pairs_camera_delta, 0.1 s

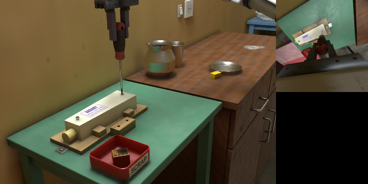R -51 -153 796, 3 92 39, 71 -29 64, 31. Base. Camera 1179, -3 -92 -39

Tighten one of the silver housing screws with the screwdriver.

position x=+0 y=+5 z=+3 rotation rx=+0.0 ry=+1.0 rz=+0.4 grip=-9
